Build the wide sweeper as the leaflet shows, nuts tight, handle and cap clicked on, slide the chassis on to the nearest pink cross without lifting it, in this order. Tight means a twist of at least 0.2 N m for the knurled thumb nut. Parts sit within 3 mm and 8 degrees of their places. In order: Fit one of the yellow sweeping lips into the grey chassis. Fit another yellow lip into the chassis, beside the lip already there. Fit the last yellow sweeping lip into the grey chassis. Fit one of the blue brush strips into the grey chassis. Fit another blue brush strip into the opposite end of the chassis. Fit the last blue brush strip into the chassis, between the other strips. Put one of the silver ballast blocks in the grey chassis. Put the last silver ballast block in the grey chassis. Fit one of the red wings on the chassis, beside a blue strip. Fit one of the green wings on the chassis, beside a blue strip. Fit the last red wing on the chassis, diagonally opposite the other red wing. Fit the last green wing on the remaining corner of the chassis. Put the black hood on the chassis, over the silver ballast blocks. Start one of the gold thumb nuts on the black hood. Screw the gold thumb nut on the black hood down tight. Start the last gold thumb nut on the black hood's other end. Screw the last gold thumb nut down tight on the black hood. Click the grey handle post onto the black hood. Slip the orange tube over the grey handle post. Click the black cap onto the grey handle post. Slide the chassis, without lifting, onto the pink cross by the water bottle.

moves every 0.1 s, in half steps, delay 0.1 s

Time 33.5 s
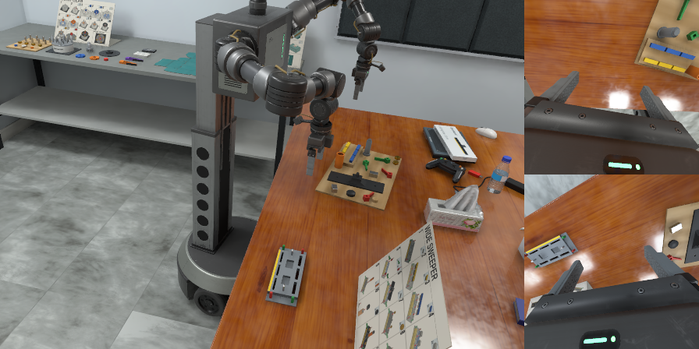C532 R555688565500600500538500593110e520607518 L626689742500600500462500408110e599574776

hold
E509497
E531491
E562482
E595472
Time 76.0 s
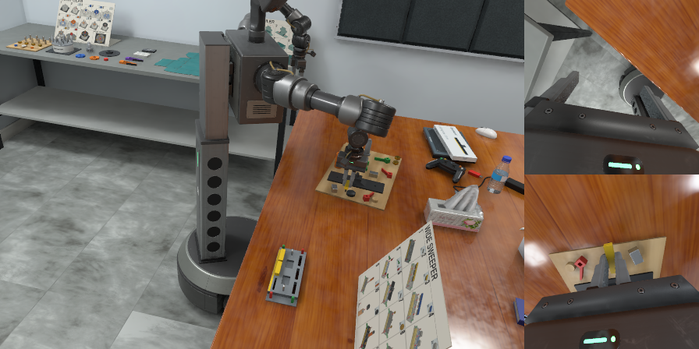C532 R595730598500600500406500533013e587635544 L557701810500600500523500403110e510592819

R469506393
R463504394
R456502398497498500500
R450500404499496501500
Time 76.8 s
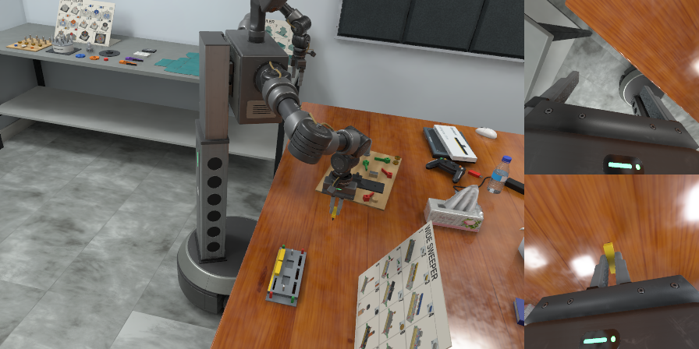C532 R575732555500600500404500529013e533642517 L557701809500600500523500403110e510592819

R436498410499498501500e394468490
R436494407499496501500e400460499 Le500498500
R439486410
R438482408499498499500
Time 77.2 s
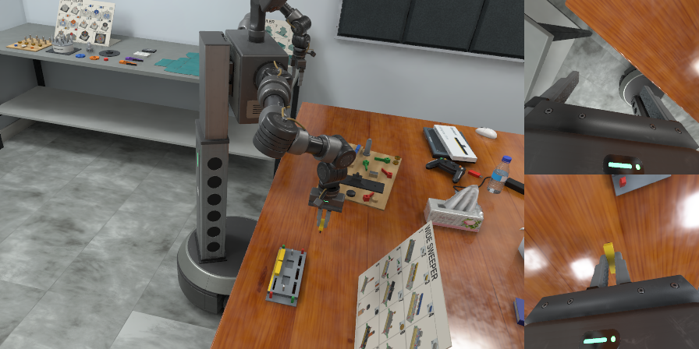C532 R563731538500600500404500527013e516636516 L557701810500600500523500403110e510592819

R436484410500498500500
R436488410500496500500
R436490410e434488518
R438494411497498500500e447492516
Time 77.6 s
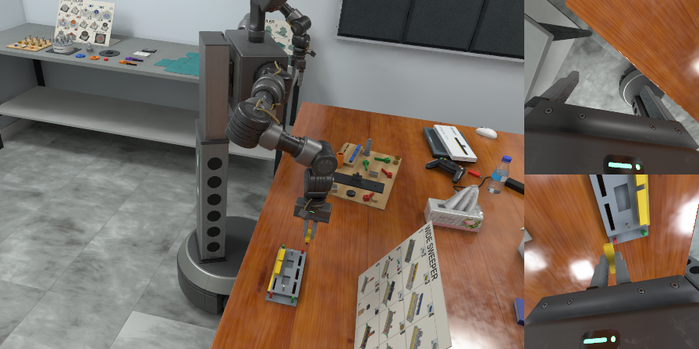C532 R547727516500600500403500525013e493631520 L557701810500600500523500403110e510592819

R436498410499498501500e464492512
R436500410500496500500e471490511
R436506410
R439512413
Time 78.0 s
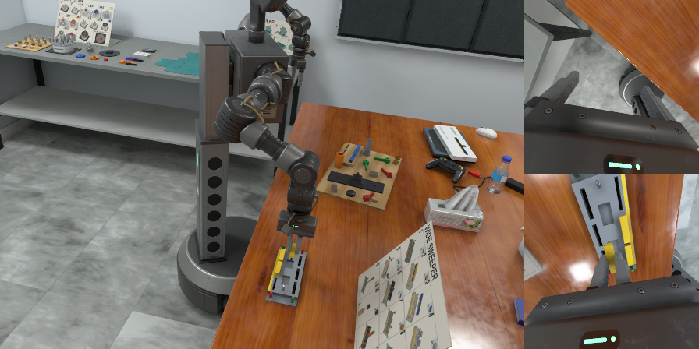C532 R534727497500600501403500523013e487629523 L557701810500600500523500403110e510592819

R445522421499498501500
R453530434
R473534458497498500500
R490534482
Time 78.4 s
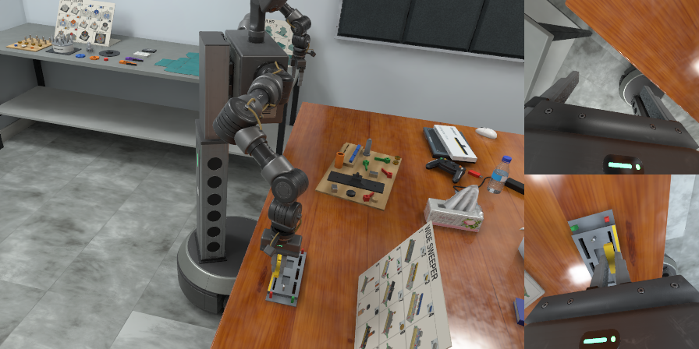C532 R524732483500600501402500522013e488630522 L557701810500600500523500403110e510592819

R498522496
hold
hold
hold
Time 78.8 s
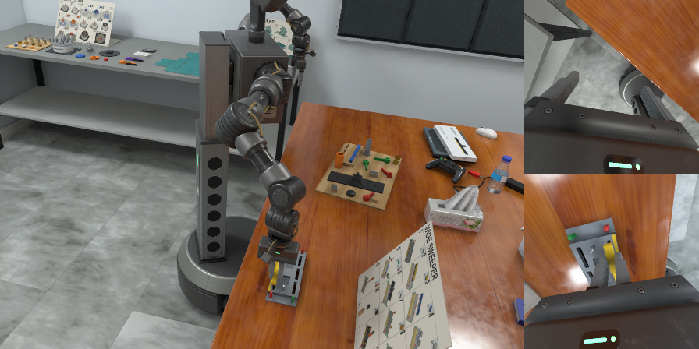C532 R524736482500600500402500522013e489633521 L557701810500600500523500403110e510592819

R500500500
R500504500
R500510500
R501514501500498500500
R500516500
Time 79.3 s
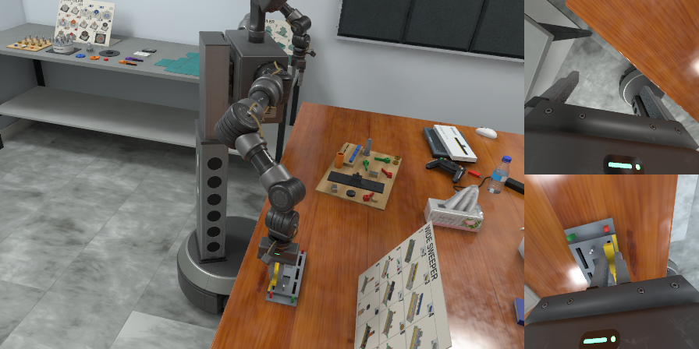C532 R524738482500600500402500521013e490634521 L557701810500600500523500403110e510592819

R500518500
R500520500e500522497
R500516500e499520499
Re500506497
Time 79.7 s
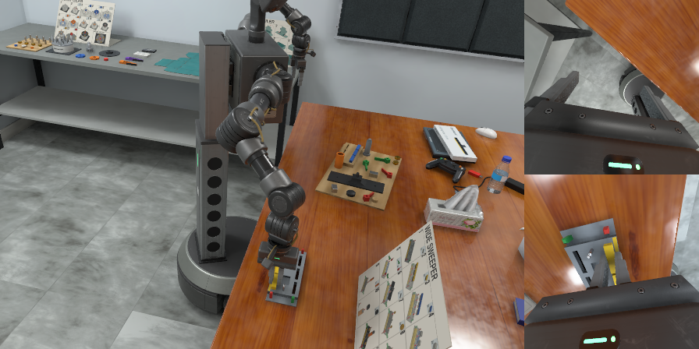C532 R524742482500600500402500521013e490637521 L557701810500600500523500403110e510592819

R499504501
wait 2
R499502501
R499500501500500500511
hold
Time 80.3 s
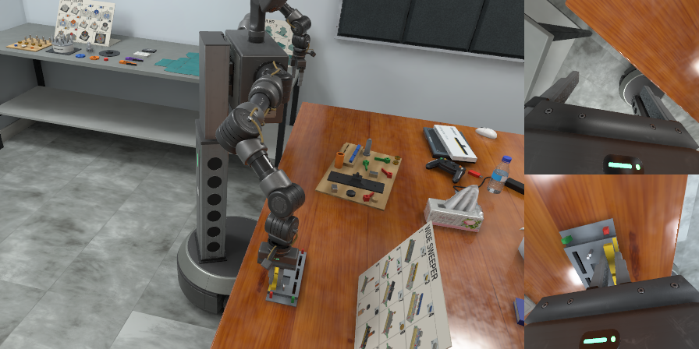C532 R524742482500600500402500521013e490637521 L557701810500600500523500403110e510592819

R500500500
R500500500
R500498500
R500484500
R501468501
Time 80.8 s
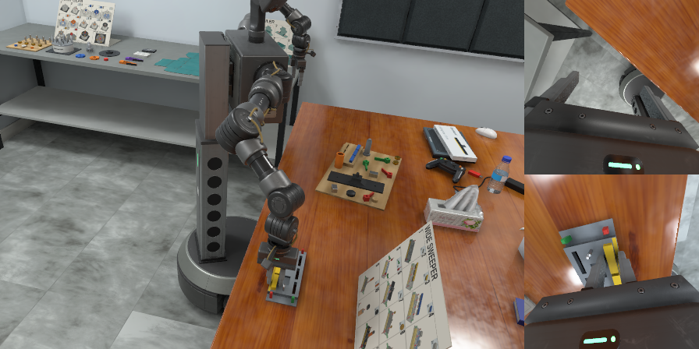C532 R524741482500600500402500521024e490637521 L557701810500600500523500403110e510592819

R510452510
R523446519
R548460537501502501500
R569480552501504501503
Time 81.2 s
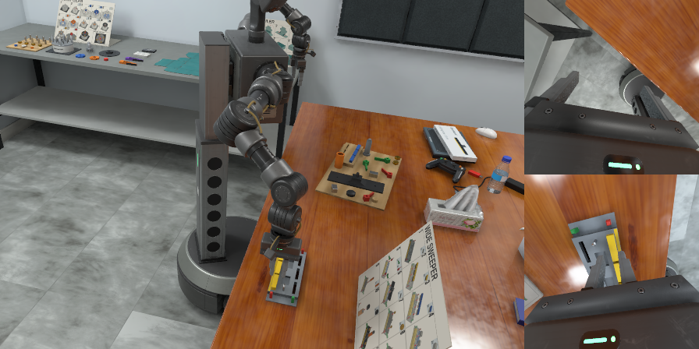C532 R527731485500600499402500521024e489630521 L557701810500600500523500403110e510592819

R581490560e521508492
R585490564500502500500
R584490565
R585492567501502499500
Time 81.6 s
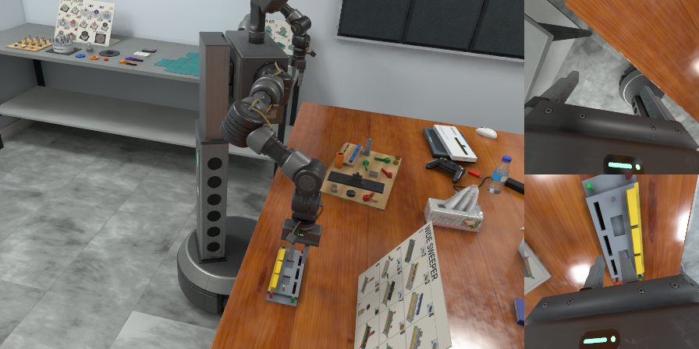C532 R545729498500600499403500523027e496632519 L557701809500600500523500403110e510592819

R585494567501504499500
R584492565
R585492564500502500500
R584494565501502501500e582498492
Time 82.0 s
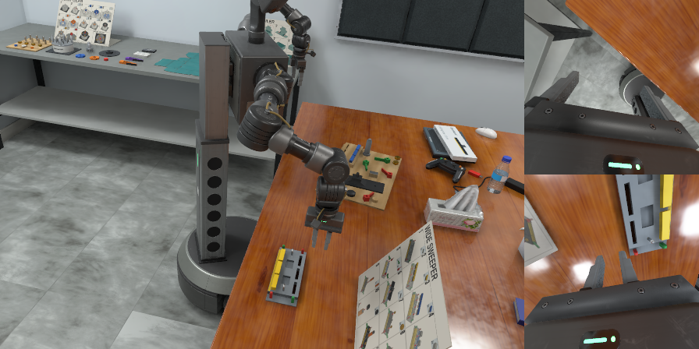C532 R561727511500600499403500525027e506633517 L557701810500600500523500403110e510592819

R583496567501504501500e586500496
R584496568500504500503
R584496568
R581494571501502499500
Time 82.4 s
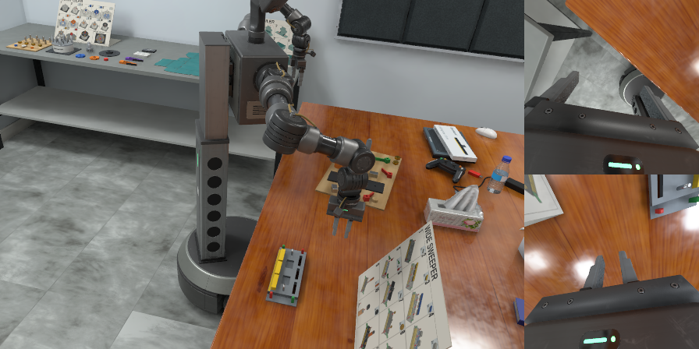C532 R579726525500600499404500528030e524634517 L557701810500600500523500403110e510592819

R577496573
R576496577500502500500
R573496580
R569498584500502500500
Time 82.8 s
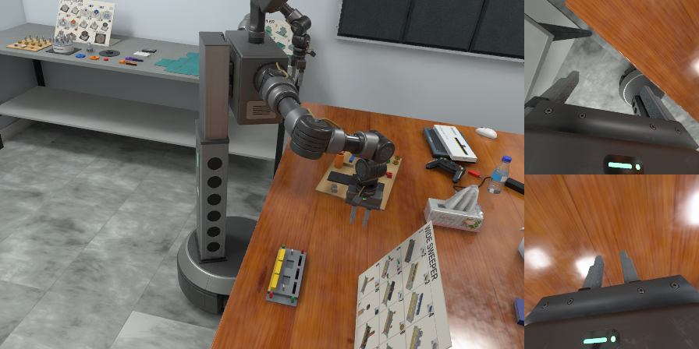C532 R596725541500600500404500529030e543638519 L557701809500600500523500403110e510592819

R562498586500504500500
R558498590e587508538
R552500593500502500500e585502544
R547498596500502500500e585496550
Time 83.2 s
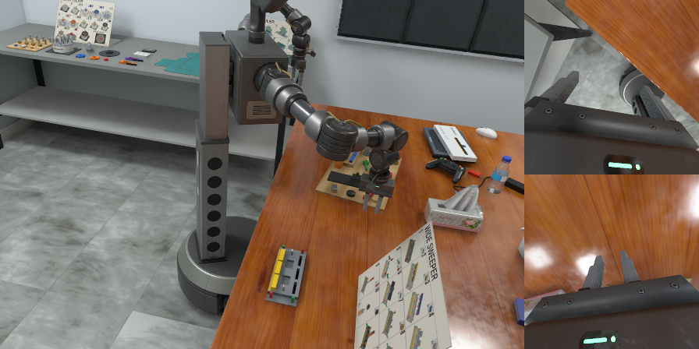C532 R611725562500600500405500531030e567641529 L557701810500600500523500403110e510592819

R541500599500502500500e582486556 Le500500500
R537500601501504499500e580476558
R530500602e578468566 Le500498500
R523500604501502501500e574464573
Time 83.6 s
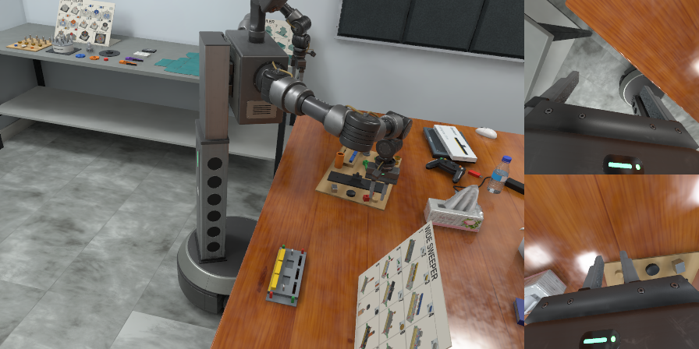C532 R620725583500600500406500534030e585637542 L557701810500600500523500403110e510592819

R519500606500502500500e572468579
R513502606500502500500e565484583
R507502606500502500500
R502504609500504500500
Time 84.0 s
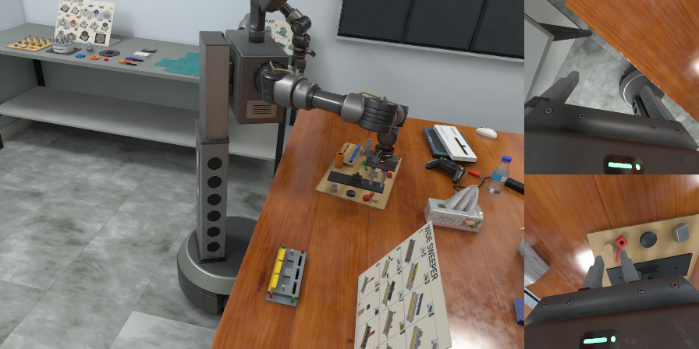C532 R623725603500600499406500535030e596632555 L557701810500600500523500403110e510592819

R498504608
R492504605503502500500
R488504606503502500500e537494592
R486504605500502500500e534482601
